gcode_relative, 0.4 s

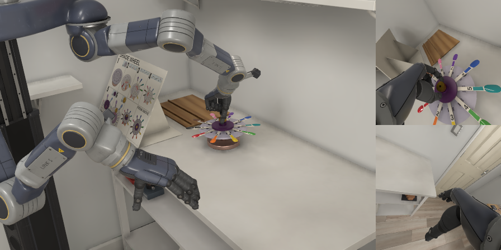R 568 -69 1009, 1 13 -99, 77 63 9, 96, tips 15 -12 123, 21 106 124, 4 106 125, -13 107 122, -28 104 102. L 300 558 902, 0 0 -100, 89 -46 0, 12, tips 3 -29 125, 28 -66 126, 7 -44 70, -10 -42 62, -22 -41 56. Base. Camera 1067 -600 1496, -57 71 -41, 80 60 -7

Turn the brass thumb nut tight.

T2 G91 G1 X-0.1 Y-0.3 Z-0.2 A0.0 B0.0 C0.0 S8.6
T2 M100 (thumb) 8.3 -7.9 -1.3
T2 M100 (index) -6.0 8.4 -1.5
